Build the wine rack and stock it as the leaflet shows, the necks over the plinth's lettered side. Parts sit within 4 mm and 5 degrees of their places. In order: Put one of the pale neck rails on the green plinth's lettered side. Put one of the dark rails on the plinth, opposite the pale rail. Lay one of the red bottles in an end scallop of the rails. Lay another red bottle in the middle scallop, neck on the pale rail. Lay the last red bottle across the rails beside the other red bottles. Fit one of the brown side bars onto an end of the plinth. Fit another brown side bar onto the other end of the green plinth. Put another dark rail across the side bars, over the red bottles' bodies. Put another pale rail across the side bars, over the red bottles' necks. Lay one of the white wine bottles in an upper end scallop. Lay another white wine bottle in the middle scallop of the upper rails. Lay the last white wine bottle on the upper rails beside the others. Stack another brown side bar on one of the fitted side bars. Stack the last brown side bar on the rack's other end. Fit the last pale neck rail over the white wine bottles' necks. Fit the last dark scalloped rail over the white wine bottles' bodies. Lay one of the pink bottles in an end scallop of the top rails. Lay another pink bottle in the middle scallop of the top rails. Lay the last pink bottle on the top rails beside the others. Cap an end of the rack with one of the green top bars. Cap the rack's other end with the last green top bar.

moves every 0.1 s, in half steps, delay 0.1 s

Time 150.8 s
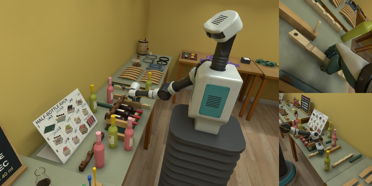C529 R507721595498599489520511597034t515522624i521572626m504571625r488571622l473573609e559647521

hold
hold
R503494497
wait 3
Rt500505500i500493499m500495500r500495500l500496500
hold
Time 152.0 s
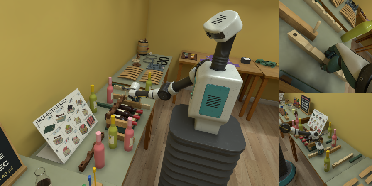C529 R507721595498599489520511597023t515527624i521566626m504565625r488565622l473568609e559647521

Rt500504499i500497499m500499499r500496500l500495500
Rt501515496i500491498m500497498
Rt502526491i499486496m500495497
Rt502527490i499487496m500493497r500496498
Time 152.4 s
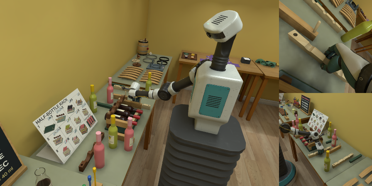C529 R507721595498599489520511597021t515528624i521565625m504563625r488561622l473562609e559647521

Ri499486496m501492497r500495498
Rt502524491
R503494497
R503490497
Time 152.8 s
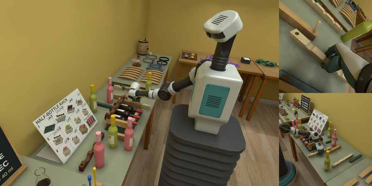C529 R507721595498599489520511597019t516531624i520565625m504563625r487560622l473561609e559647521

R502482499
R500472500
R501462497
R500456496
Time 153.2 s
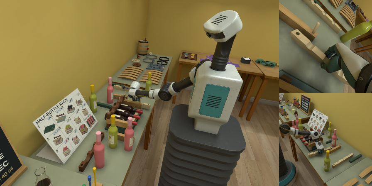C529 R507719595498599489520511597018t517531624i520565625m504563625r487560621l473561609e561648521

R501456497t499524491i500485495
R501462497
R501472497
hold
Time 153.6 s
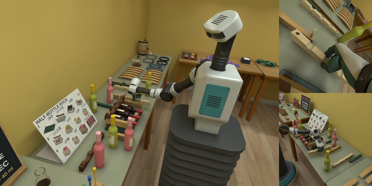C529 R507711595498599489520511597018t516531624i521565625m504563625r487560621l473561609e564650522

hold
hold
hold
R494456490501484502500
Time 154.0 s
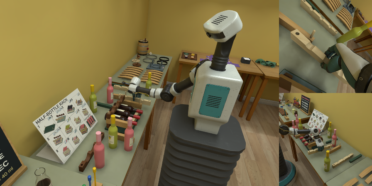C529 R507710595498599489520511597018t516531624i521565625m504563625r487560621l473561609e564650522

R488418481502470506500
R488402475503464507500
R489406470503462507500
R489410466503462507500
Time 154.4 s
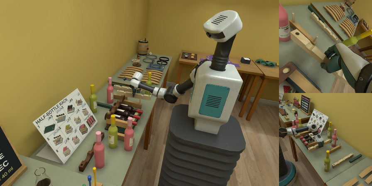C529 R505695591496599490500510600018t516531624i521565625m504563625r487560621l473561609e571653523

R491418461502462506500t498524491r501496499
R495432453501462504500
R499446447501464504500
R500458440501464502500
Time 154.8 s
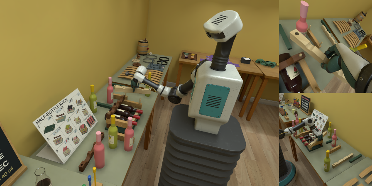C529 R503680583495599491472507596018t515531624i521565625m504563625r487560622l473561609e579655525

R503470435500464500500
R503480430500462500500
R504486428502462499500
R504490428501462497500
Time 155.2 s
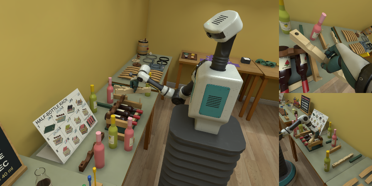C529 R504675569497600491447506585018t515531624i521565625m504563625r487561622l473561609e585658523

R506492427499462498500
R506496427499462498500
R509496428500464500500
R509498430500464500500
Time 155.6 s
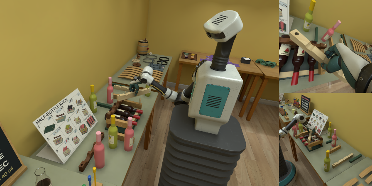C529 R505674554501600492426507567018t515531624i521565625m504563625r487561622l473561609e589661519

R509500430502462499500
R507502435502462499500
R508506437500462500500
R507508446500464500500
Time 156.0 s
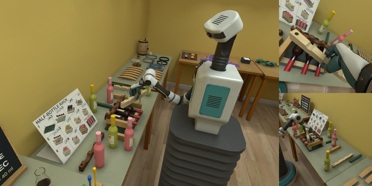C529 R507675540503600494410506544018t515531624i521565625m504563625r487561622l473561609e593665512

R506508455502464499500
R503512464504464499500t499523492r501494498
R501512476502466499500
R499508487502478499500
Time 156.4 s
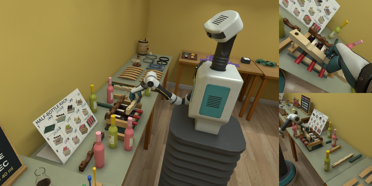C529 R509678532505600496402506519019t515530624i521565625m504563625r488560622l473561609e595667508

hold
hold
hold
hold
hold
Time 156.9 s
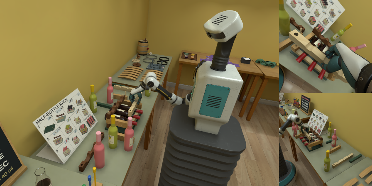C529 R509679531506600497401506513019t515530624i521564625m504563625r488560622l473561609e596666509

hold
R497498497
hold
R499496498
hold
